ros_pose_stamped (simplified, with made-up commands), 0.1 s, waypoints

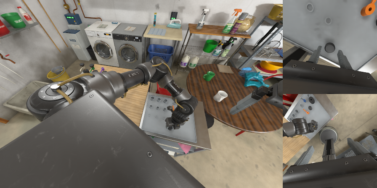R 367 -124 1359, 0 0 -100, 0 -100 0, 110. L 416 36 905, 0 0 -100, 74 -67 0, 53. Base. Head 42 53. Camera 106 49 1591, 45 40 -80, 66 -75 0
right_pose: {position: {x: 0.3671, y: -0.1240, z: 1.3586}, orientation: {x: -1.000, y: 0.001, z: 0.000, w: 0.000}}
right_gripper: {position: 0.1100}
left_pose: {position: {x: 0.4161, y: 0.0365, z: 0.9047}, orientation: {x: 0.913, y: 0.408, z: 0.001, w: 0.002}}
left_gripper: {position: 0.0526}
base: {forward: 0.0000, left: 0.0000, turn_left: 0.000}
head: {pan: 0.726, tilt: 0.924}

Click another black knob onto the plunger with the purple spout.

right_pose: {position: {x: 0.3673, y: -0.1234, z: 1.3587}, orientation: {x: -1.000, y: 0.001, z: 0.000, w: 0.000}}
left_pose: {position: {x: 0.4161, y: 0.0365, z: 0.8847}, orientation: {x: 0.913, y: 0.408, z: 0.001, w: 0.002}}
base: {forward: 0.0003, left: 0.0000, turn_left: 0.000}
head: {pan: 0.718, tilt: 0.924}
